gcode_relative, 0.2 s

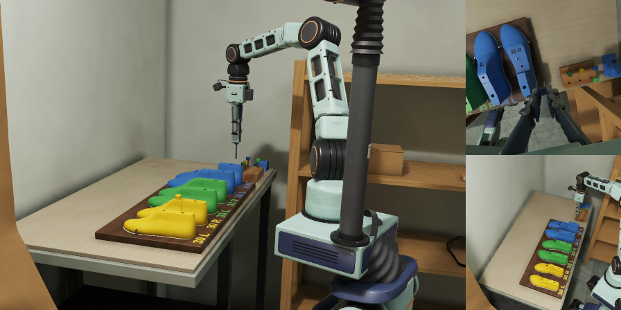R 491 -232 188, 0 -1 -100, 34 -94 1, 14. Base. Camera -472 1195 507, 55 -81 -22, -82 -57 3

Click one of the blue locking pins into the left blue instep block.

G91 G1 X0.3 Y57.6 Z4.4 A0.0 B0.0 C0.0 S0.0
